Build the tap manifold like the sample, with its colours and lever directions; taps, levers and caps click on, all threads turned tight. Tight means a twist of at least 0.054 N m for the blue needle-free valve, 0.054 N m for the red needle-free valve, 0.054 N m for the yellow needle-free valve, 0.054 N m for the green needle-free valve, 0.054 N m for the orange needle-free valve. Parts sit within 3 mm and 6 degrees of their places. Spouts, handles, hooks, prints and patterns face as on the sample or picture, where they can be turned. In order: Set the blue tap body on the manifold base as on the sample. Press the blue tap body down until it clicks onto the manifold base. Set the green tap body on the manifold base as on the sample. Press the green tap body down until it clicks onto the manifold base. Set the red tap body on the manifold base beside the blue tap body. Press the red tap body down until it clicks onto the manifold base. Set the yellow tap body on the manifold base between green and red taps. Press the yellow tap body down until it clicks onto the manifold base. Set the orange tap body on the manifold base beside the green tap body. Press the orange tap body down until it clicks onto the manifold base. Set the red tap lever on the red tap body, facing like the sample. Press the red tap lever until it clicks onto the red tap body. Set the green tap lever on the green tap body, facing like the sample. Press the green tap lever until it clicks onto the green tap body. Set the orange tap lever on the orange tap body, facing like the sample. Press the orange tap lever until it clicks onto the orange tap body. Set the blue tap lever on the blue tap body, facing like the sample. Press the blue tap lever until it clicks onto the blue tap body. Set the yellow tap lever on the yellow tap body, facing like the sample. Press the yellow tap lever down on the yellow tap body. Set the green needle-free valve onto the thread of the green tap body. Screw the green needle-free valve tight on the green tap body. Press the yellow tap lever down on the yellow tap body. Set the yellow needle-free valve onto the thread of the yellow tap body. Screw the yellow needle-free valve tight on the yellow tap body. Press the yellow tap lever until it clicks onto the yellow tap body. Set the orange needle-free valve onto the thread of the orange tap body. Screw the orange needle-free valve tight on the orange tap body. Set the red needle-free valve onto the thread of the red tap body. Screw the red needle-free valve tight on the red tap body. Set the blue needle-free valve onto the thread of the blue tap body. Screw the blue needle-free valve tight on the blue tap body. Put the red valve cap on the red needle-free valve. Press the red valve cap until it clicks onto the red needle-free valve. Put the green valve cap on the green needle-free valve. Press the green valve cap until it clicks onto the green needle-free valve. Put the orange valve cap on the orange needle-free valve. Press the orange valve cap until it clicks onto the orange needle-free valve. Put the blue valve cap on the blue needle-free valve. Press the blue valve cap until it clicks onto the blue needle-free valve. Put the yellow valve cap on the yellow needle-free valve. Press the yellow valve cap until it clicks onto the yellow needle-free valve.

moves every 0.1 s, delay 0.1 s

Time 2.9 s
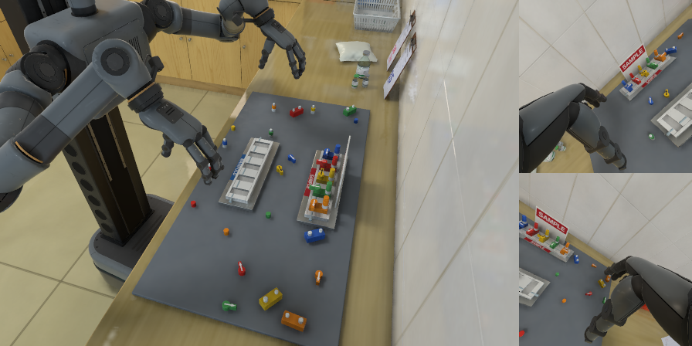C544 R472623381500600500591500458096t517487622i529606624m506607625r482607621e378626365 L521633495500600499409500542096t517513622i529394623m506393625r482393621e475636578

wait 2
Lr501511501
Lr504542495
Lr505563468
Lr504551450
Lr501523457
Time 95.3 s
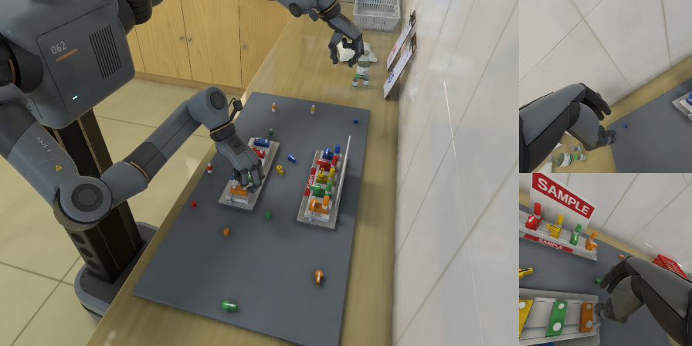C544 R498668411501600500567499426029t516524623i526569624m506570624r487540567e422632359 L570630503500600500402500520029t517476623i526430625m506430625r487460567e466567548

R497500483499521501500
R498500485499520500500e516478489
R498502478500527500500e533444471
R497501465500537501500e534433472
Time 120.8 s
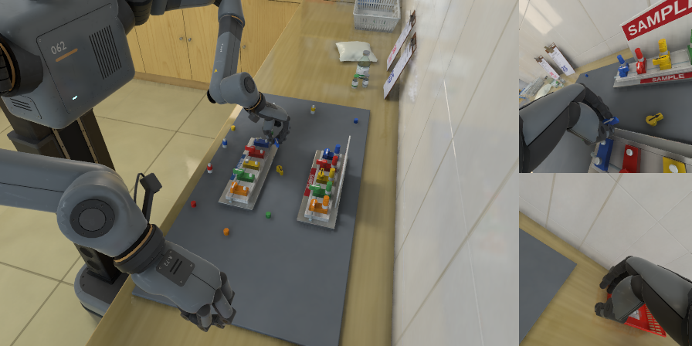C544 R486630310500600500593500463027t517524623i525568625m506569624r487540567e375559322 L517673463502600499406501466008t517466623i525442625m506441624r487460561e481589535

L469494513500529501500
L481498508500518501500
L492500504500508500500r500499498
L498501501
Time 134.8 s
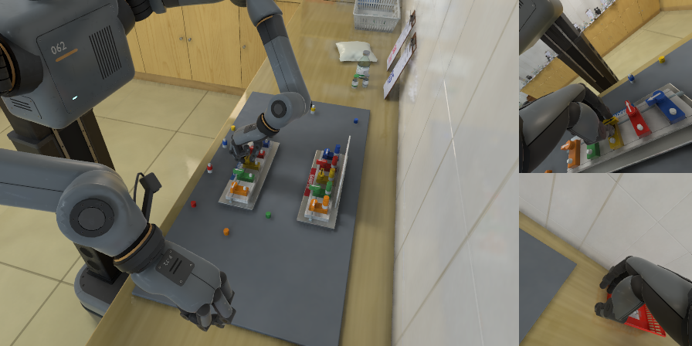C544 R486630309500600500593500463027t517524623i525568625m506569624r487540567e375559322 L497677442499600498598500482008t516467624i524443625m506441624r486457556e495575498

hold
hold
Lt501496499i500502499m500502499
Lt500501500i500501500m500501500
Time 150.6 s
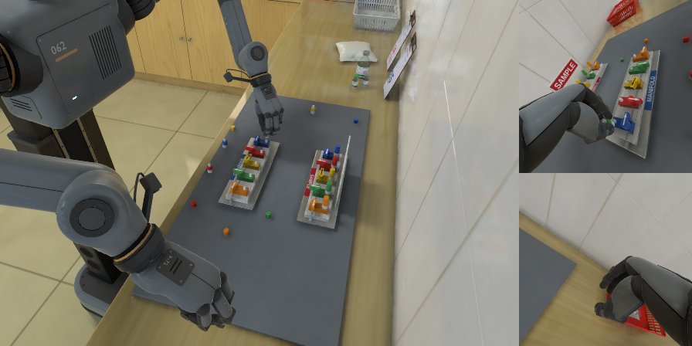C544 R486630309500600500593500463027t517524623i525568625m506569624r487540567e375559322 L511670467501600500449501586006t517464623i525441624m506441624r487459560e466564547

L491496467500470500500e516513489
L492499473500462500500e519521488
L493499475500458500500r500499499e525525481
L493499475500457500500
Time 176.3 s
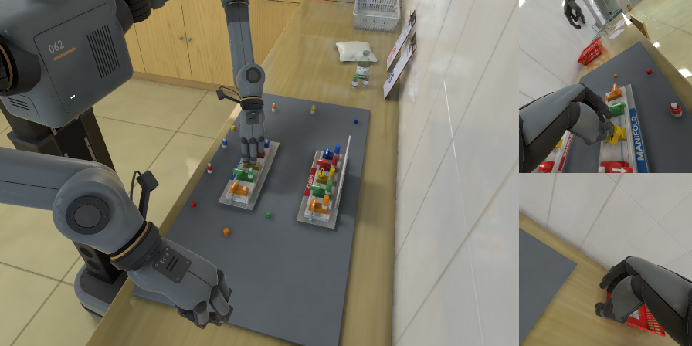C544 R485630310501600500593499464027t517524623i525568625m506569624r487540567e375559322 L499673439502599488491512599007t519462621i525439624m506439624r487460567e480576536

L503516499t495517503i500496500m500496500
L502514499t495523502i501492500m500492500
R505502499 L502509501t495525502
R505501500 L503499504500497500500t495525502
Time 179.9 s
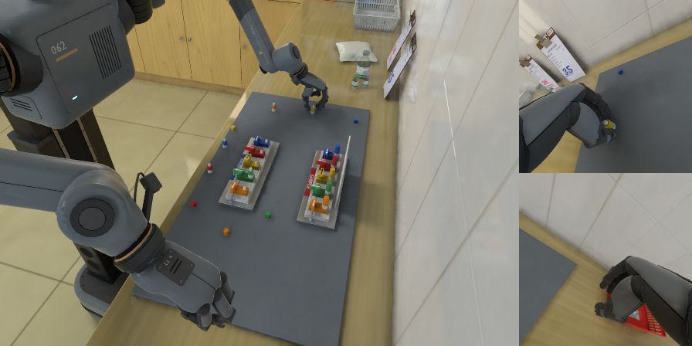C544 R486630309500600500593500463027t517524623i525568625m506569624r487540567e375559322 L555683520501600499403501477022t517472624i525433624m506433624r487460567e471574545

L500501500501500500500t500496500i500504500m500504500
Lt500496500i500504500m500504500
Lt500496500i500504500m500504500
Lt500495500i500504500m500505500
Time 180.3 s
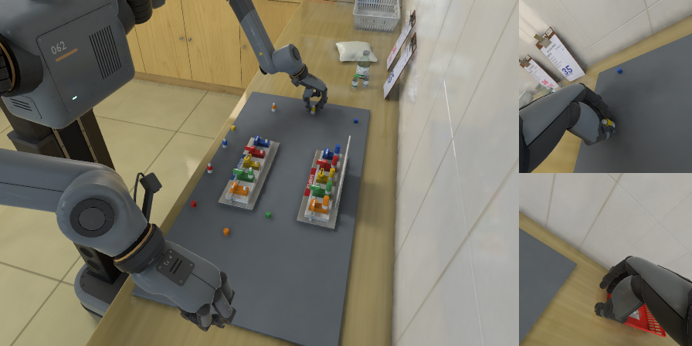C544 R486630309500600500593500463027t517524623i525568625m506569624r487540567e375559322 L555684520501600500403501477013t517467624i525438624m506438624r487460567e472574545

Lt500495500i500504500m500505500
L500499500t499500500i500505500m500499500
L500496500t500495498i500501499m500501499r500500499
L498492499t501491497i500502499m500503498r500500497
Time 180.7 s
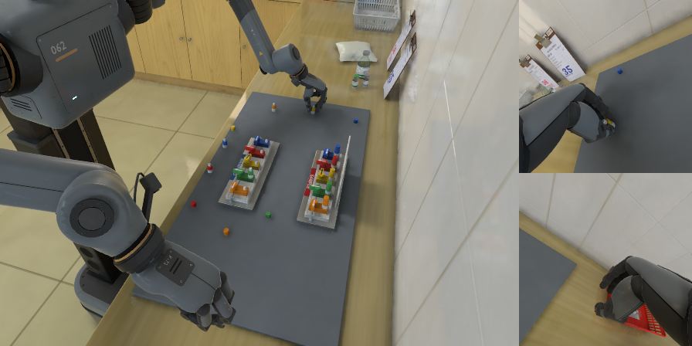C544 R486630309500600500593500463027t517524623i525568625m506569624r487540567e375559322 L555684520501600500403501477009t516467624i525441625m506440625r487460567e471574545

L494486492t502489496m500505498
L489481482t501493498i500503499m500504499r500500497
L482480471r500500497
L476483463m500504498r500500497
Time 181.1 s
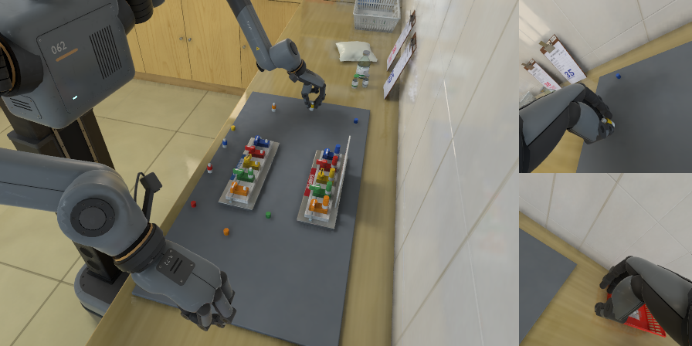C544 R486630310500600500593500463027t517524623i525568625m506569624r487540567e375559322 L552677515501600500403501477007t517464623i525440625m506440625r487459563e469571547

L474486459t501493498i500504499m500505498r500500497
L474487458t501491498r500500497
L473489457t501490497i500505498m500505498e505496495
L473491457r500499497
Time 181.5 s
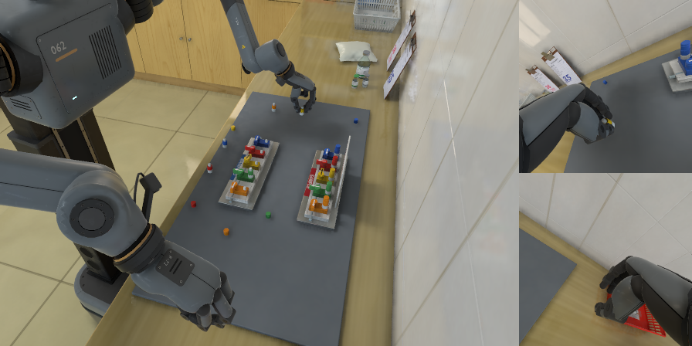C544 R486630309500600500593500463027t517524623i525568625m506569624r487540567e375559322 L541671498501600500403501477007t517464623i525440625m506441625r487459559e467569548

L473492456
L472494456
L472495456r500499499
L472497457500498500500e522503478
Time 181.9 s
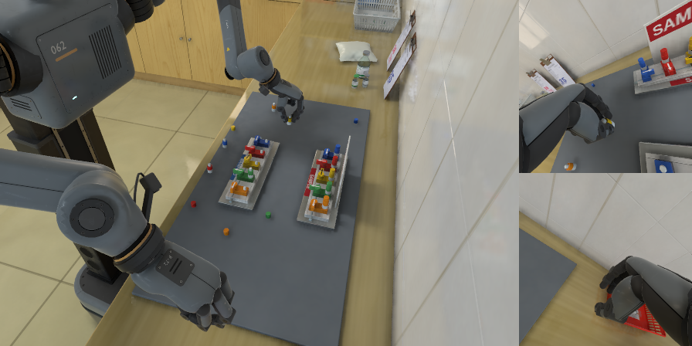C544 R486630309500600500593500463027t517524623i525568625m506569624r487540567e375559322 L528667479501600500403501477007t517464623i525441624m506441625r487458557e471569544

L472498457500492500500
L473499456500483500500
L474502457500472500500
L474503457500464500500e534516437
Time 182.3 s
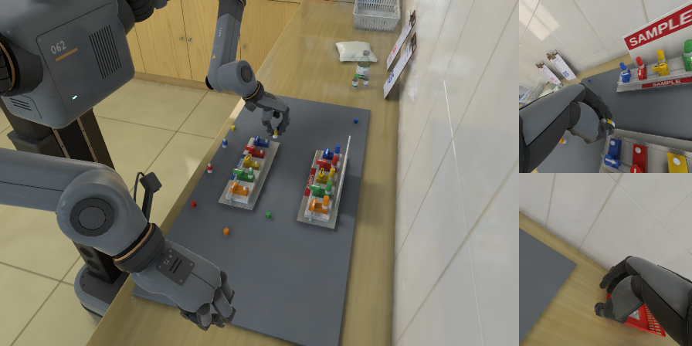C544 R486630310500600500593499463027t517524623i525568625m506569624r487540567e375559322 L516667460502600500409501459007t517464623i525441624m506441625r486458557e483572531

L474504458500461500500e527518436
L476504462500462500500e518521443
L481504472500472500500e508526463
L489502482500483500500e500541489
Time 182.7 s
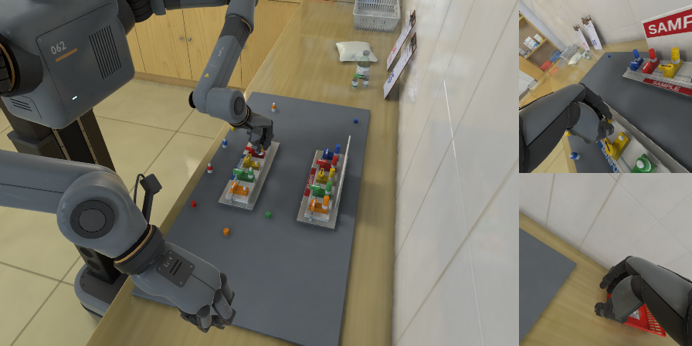C544 R486631309500600500593500463027t517524623i525568625m506569624r487540567e375559322 L505668443502600500443501418007t517464623i525441624m506441625r486458556e494580506

L495502494500492500500e497536501
Le498515503
hold
hold
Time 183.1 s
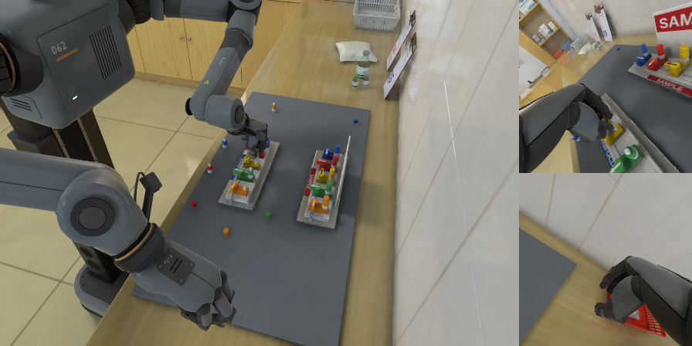C544 R486630310500600500593499463027t517524623i525568625m506569624r487540567e375559322 L503669440502600500452501412007t517464623i525441624m506441625r486458556e494592503

L500502499
L501504499
L501506499501500499500
L500507500
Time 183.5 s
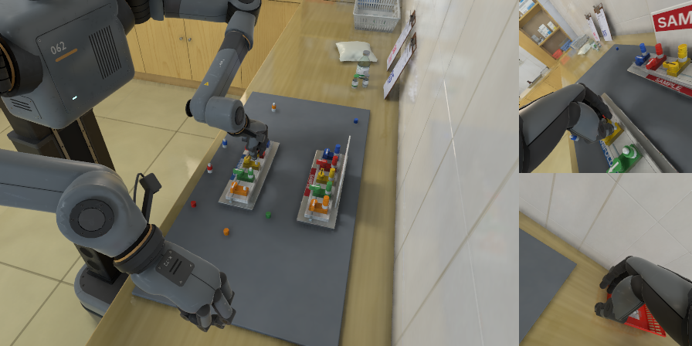C544 R486630309500600500593500463027t517524623i525568625m506569624r487540567e375559322 L504670440502600500452501412007t517464623i525441624m506441625r486458556e494593502

L500507500
L500506500
L500504500
L500503500e499505501
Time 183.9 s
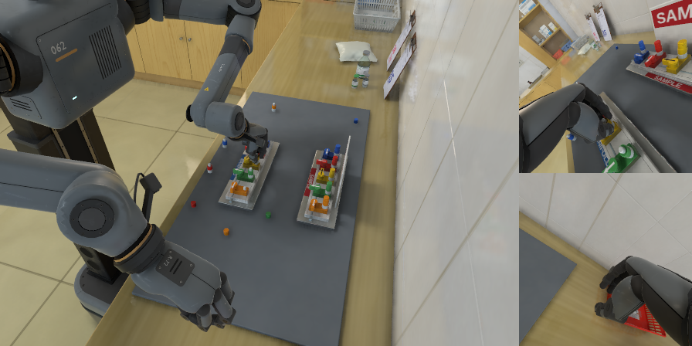C544 R486630309500600500593500463027t517524623i525568625m506569624r487540567e375559322 L504673440502600501452502412007t517464623i525441624m506441624r486458556e494594501

hold
hold
L500500500500510500500t502488496i500506499m500507497
L500500500501521501500t503479492i499510497m500511495r500500501
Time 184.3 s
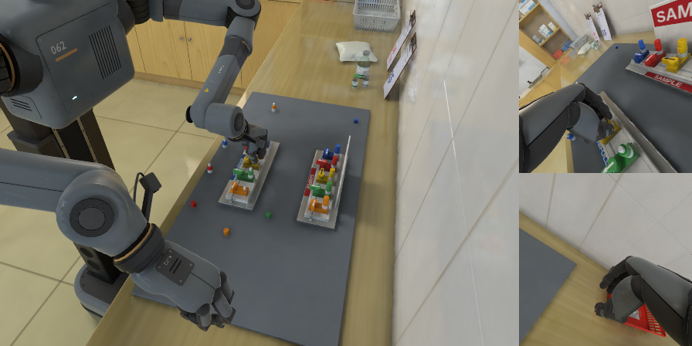C544 R486630309500600500593499463027t517524623i525568625m506569624r487540567e375559322 L504673440502600501451502413007t517464623i525441624m506441624r486458556e494596501

L500500500501534501500t504474489i499513495m500514493
L499500500500545501500t504473488e498479524
L499500501500551501500r500500499
L499500501500552501500
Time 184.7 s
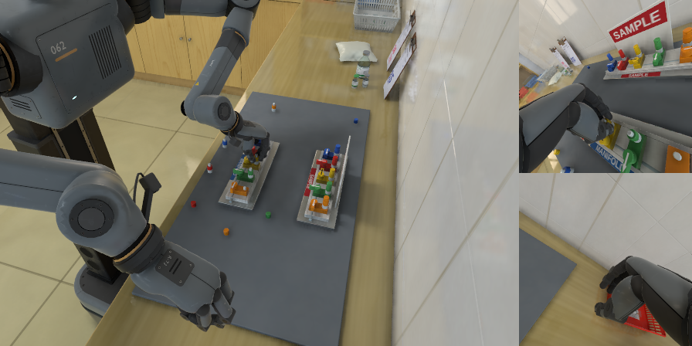C544 R486630309500600500593499463027t517524623i525568625m506569624r487540567e375559322 L503673440502600501412502453005t517463623i524442624m506442624r487458557e493590508

L499500501500551501500e487479539
L499500501500552501500
L500500502500552501500e480478539
L500500502500552501500
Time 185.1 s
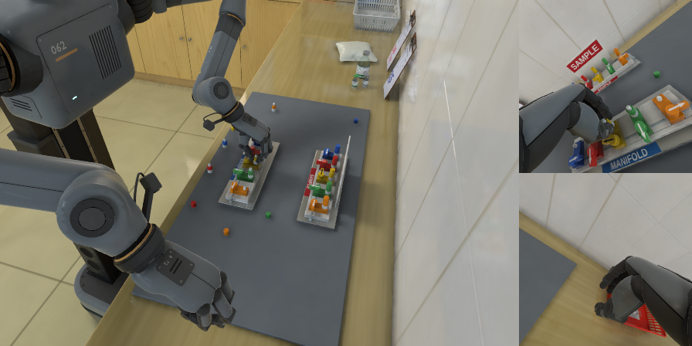C544 R486630310500600500593500464027t517524623i525568625m506569624r487540567e375559322 L503673440502600501404502528005t517463623i524442624m506442624r486458556e488581524

L500500502500552502500
L500500502500552502500e489480512
L500500501500552501500
L500501501500552501500
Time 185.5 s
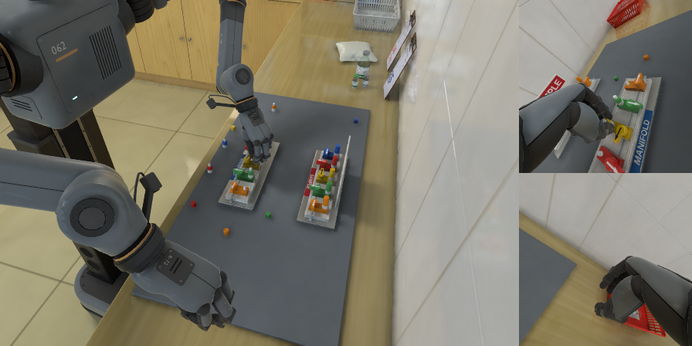C544 R486630309500600500593499463027t517524623i525568625m506569624r487540567e375559322 L503673441502600501452501588005t517463623i525442624m506441624r486458556e481573534

L501500501499552501500
L502499500500551501500e517482461
L502499500501551501500e516502468
L501500500501552501500e515517475
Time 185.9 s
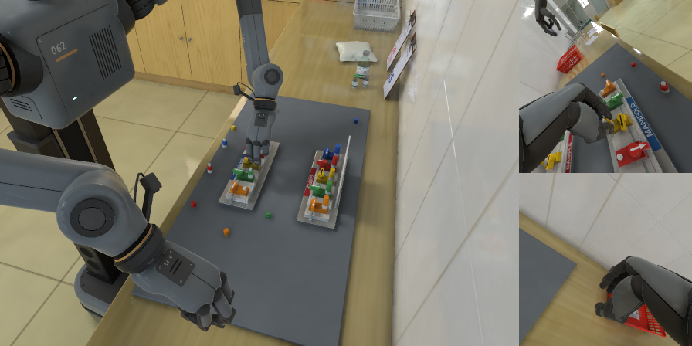C544 R486630309500600500593499463027t517524623i525568625m506569624r487540567e375559322 L504674441502600499528501596005t517463623i525442624m506442624r486458556e486563522

L501500500501552501500e514526478
L501500500501552501500
L501500499501551500500
L501500499500551500500
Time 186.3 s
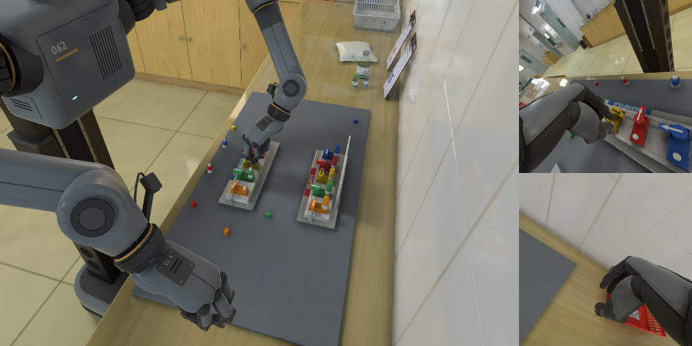C544 R486630309500600500593499463027t517524623i525568625m506569624r487540567e375559322 L504674441501600498588500548005t517463623i525442624m506441624r486458556e492571511

L501500499500551500500
L501500499501549500500
L500500499501539500500
L500500499500527500500
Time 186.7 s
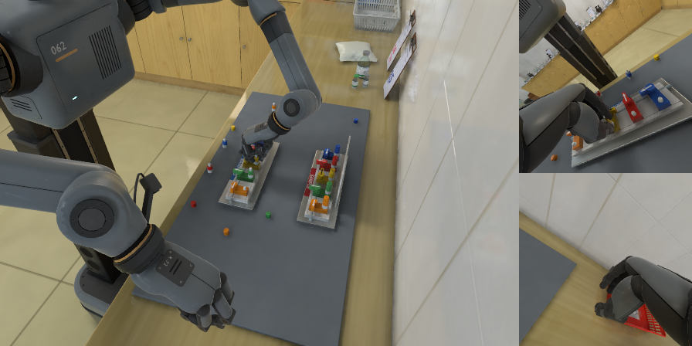C544 R486630309500600500593500463027t517524623i525568625m506569624r487540567e375559322 L504674440500600498597500477005t517463623i525442624m506441624r486458556e495574494

L500500500500514500500t503477491i499511496m500513494r500499500
Lt502482493i499508497m500510495
L500500500500500499500
hold
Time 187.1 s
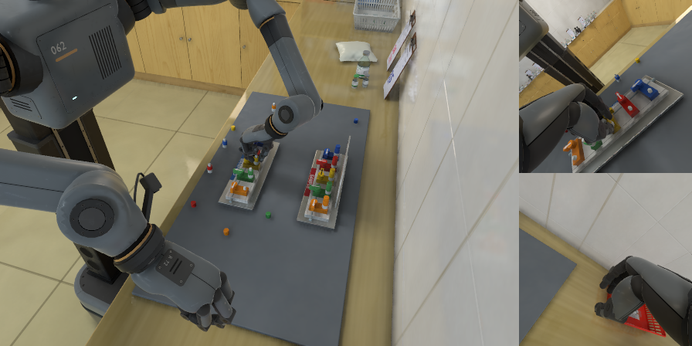C544 R486630309500600500593500463027t517524623i525568625m506569624r487540567e375559322 L504674440500600498591500459005t517463623i525442624m506441624r486457556e495574488

hold
Lt501486496i500506498m500508497
Lt500495499i500502500m500503499
Lt500501500i500499500m500499500
Li500499500m500499500
Lt500501500i500498500m500498500
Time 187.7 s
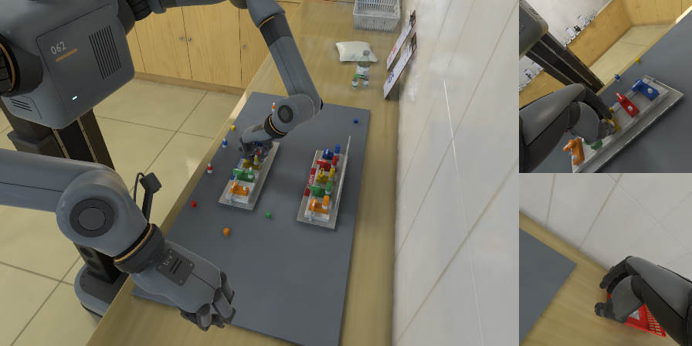C544 R486630309500600500593499463027t517524623i525568625m506569624r487540567e375559322 L504674440500600498592499460008t517465624i525441624m506440624r486457556e495573488

Lt500501500
hold
Lt500501499i500499499
Lt500502499i500498499m500498499
L500497500t500506500i501495500m500494500r500502504
L500496500500498500500m500493500r500503506
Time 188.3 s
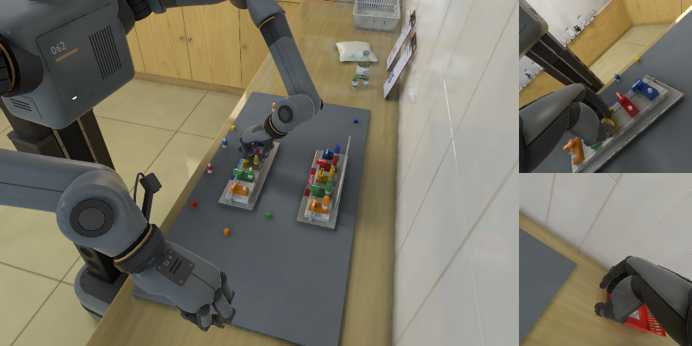C544 R486630309500600500593500463027t517524623i525568625m506569624r487540567e375559322 L504674440500600498592499460013t517467623i525438624m506438624r486457556e495574488

L500497500500490500500m500497501r500503507
L499499501500479500500r500501506
L499500501500464500500r500500504
L499500502500452501500m500501500e497499537
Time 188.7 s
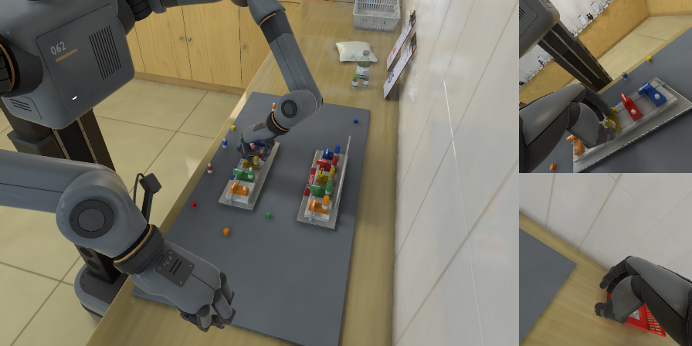C544 R486630309500600500593500463027t517524623i525568625m506569624r487540567e375559322 L504673440501600499598499481022t517472623i525434624m506433625r487460565e495573492

L499500502499446500500r500500501
L499500502499445500500r500500501
L498499501499444500500
L498499500499444500500e483490544
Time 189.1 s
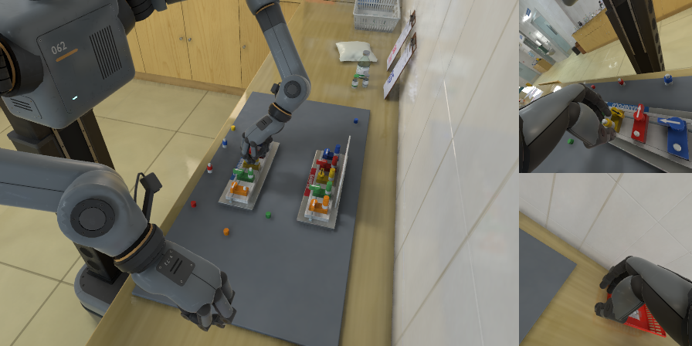C544 R486630310500600500593500463027t517524623i525568625m506569624r487540567e375559322 L504673441501600499582500557022t517472623i525434624m506434625r487460566e493572509

L498500500500444500500
L498500500500445500500
L498499499499445500500
L498499499499444499500
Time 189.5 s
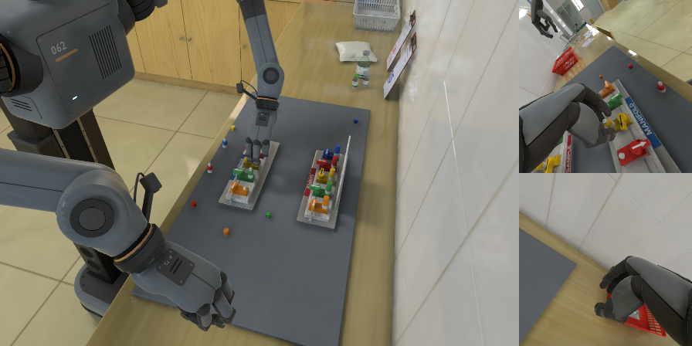C544 R486630309500600500593500463027t517524623i525568625m506569624r487540567e375559322 L504673441500600500513500599022t517472623i525434624m506434625r487460567e486568525

L499499498499444499500
L499499497499444500500e500504502
L499500498500445500500e503523503
L499501501501445500500e508531496
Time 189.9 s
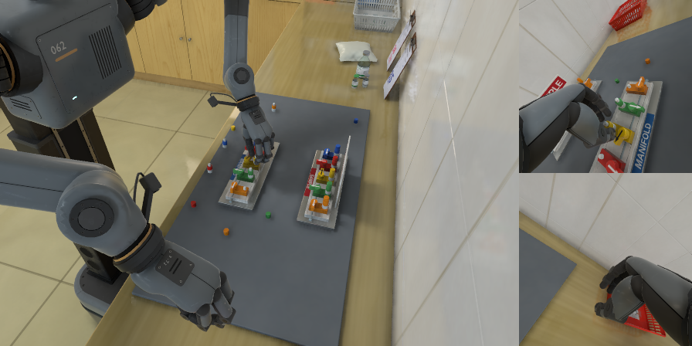C544 R486630309500600500593499463027t517524623i525568625m506569624r487540567e375559322 L503672440500600498435501576022t517472623i525434624m506434625r487460567e483566528

L499501501501445500500
L499500499501444500500
L500500497501445499500e520521457
L501500497502445499500
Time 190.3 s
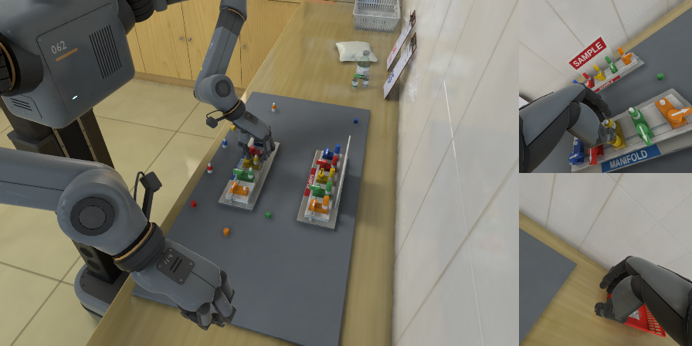C544 R486630310500600500593499463027t517524623i525568625m506569624r487540567e375559322 L503672440499600498400499504022t517472623i525434624m506434625r487460567e489577522

L501501498501445500500e513521458
L500502499501447500500
L500502499501458500500e505515472
L500502499501471500500e503506480
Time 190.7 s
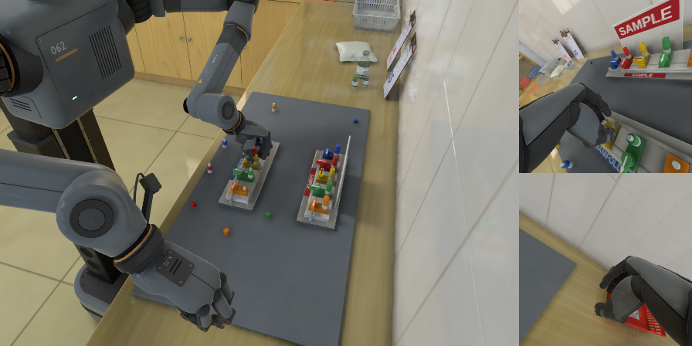C544 R486630309500600500593499463027t517524623i525568625m506569624r487540567e375559322 L504673440500600498427499432022t517472623i525434624m506434625r487460567e494585506

L500501499501485500500
hold
L499500500500499500500
hold
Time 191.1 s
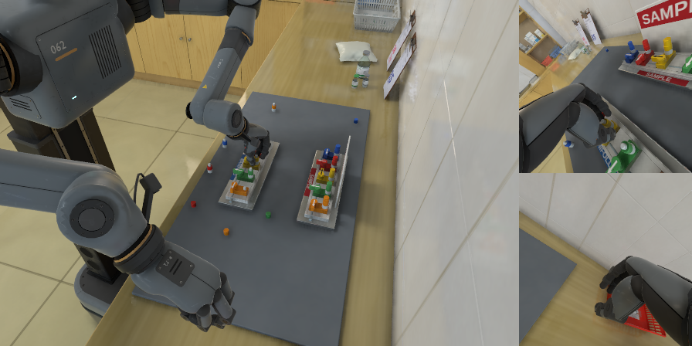C544 R486630309500600500593500463027t517524623i525568625m506569624r487540567e375559322 L504674440500600499442499419022t517472623i525434624m506434625r487460567e495587501

hold
Lt500498500i500501500m500503500
Lt500495500i500503500m500505500
Lm500505500
Lt500496500i500503500m500505500
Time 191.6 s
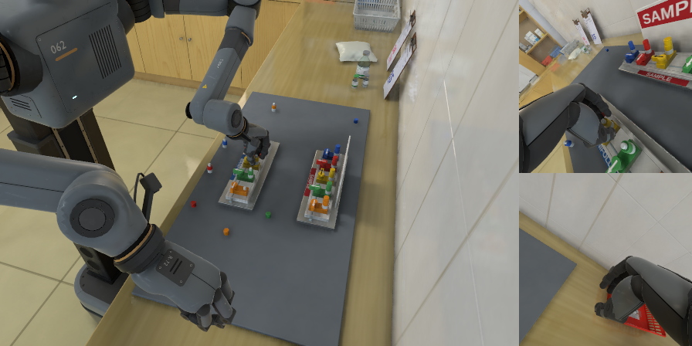C544 R486630309500600500593500463027t517524623i525568625m506569624r487540567e375559322 L503674440500600499442499419018t517470623i525435624m506436625r487460567e495587501

Lt500496500i500503500m500501499
Lt500496500i500503500m500500499
L500500500t500496500i500504500
Lt500501500
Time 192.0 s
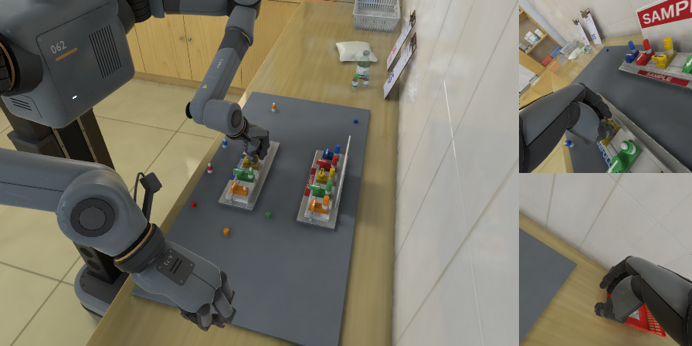C544 R486630309500600500593500463027t517524623i525568625m506569624r487540567e375559322 L504674440500600499442499419010t517466624i525439624m506438625r487460567e495587501

Lt500499500i500499500
Lt501489496i500503498m500505498r500500499
Lt502479492i499508497m500509496r500500497
Lt503476490i499511496m500511495
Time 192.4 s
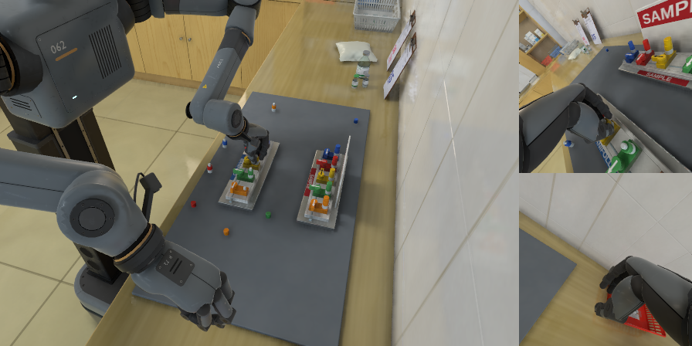C544 R486630309500600500593500463027t517524623i525568625m506569624r487540567e375559322 L503674440500600499442499419007t517464623i525440624m506439624r487460566e495587501

L500500501500502500500r500500497e500497500
L500500501500509500500r500500497e500495502
L500500501500518500500t503477490m500511495r500500497
L500499501500531500500t503475489i499511496m500512495r500500497
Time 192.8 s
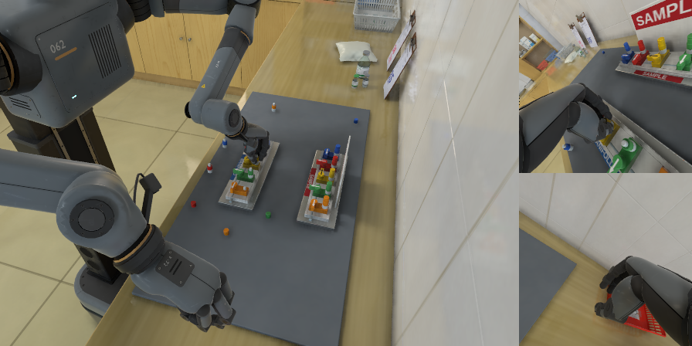C544 R486631309500600500593500463027t517524623i525568625m506569624r487540567e375558322 L503674439500600499434499425005t517462623i525441623m506440624r487460562e495586501

L500500501500542500500r500500497e497485523
L500500501499548500500
L500500502499550500500r500499498e490480536
L500500502500550500500
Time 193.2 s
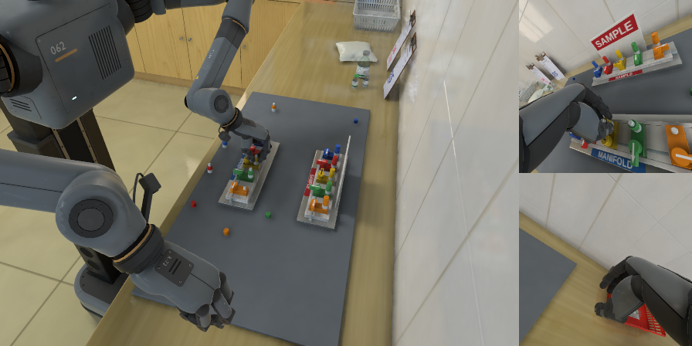C544 R486630309500600500593499463027t517524623i525568625m506569624r487540567e375559322 L503674440500600499403500477004t517462623i525442623m506440624r487460559e493581510

L500500501500550500500
L500500501499550500500r500499499
L500500502499550500500
L501500502499551500500
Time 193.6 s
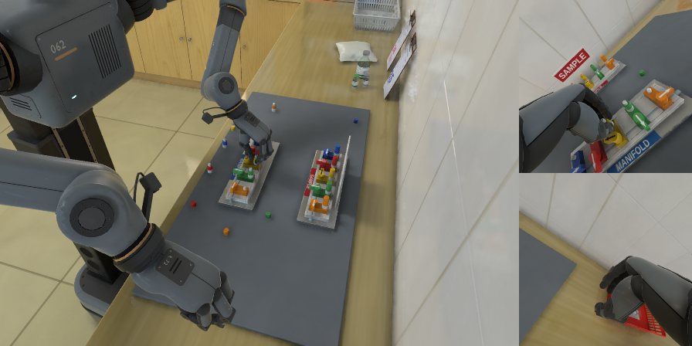C544 R486630310500600500593499464027t517524623i525568625m506569624r487540567e375558322 L503674440500600499413501549004t518462623i525442624m506440624r487458557e487574526

L501500501500550500500
L501500501500550500500
L502500501499550500500
L502500500499550500500e511487476
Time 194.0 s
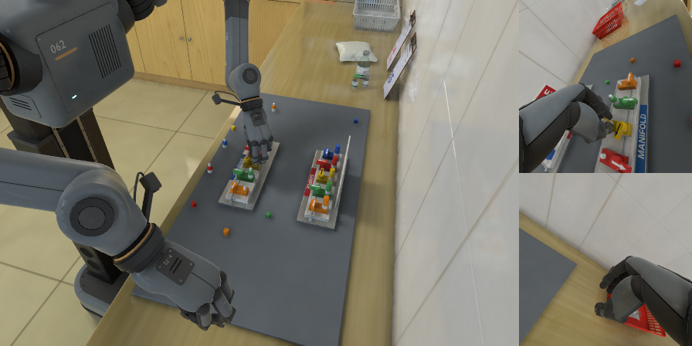C544 R486630310500600500593499464027t517524623i525568625m506569624r487540567e375558322 L503674441501600500469501595004t518462623i525442624m506440624r487458557e482569531

L502500500500550500500e514494472
L501500499500550500500e514507476
L501500499501550501500e514519479
L501500499501550501500
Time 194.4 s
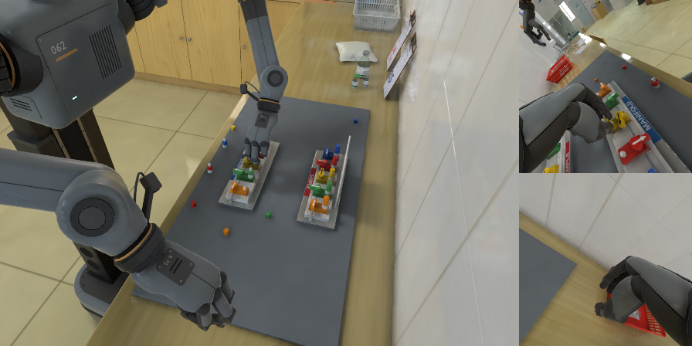C544 R486630310500600500593499463027t517524623i525568625m506569624r487540567e375559322 L504674441501600498542501591004t518462623i525442624m506440624r487458557e487567522

L501500499501550500500
L501500498500550500500
L501500498500550500500t501475489r500499499
L501500498500550500500
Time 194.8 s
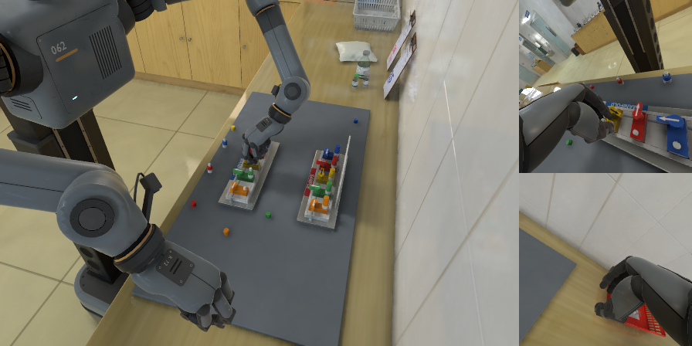C544 R486630309500600500593499463027t517524623i525568625m506569624r487540567e375559322 L504674441501600498592500539004t518462623i525442624m506440624r487458557e493573509

L500500498501548500500
L500500498501537500500
L500500498501525500500
L499500499500513500500
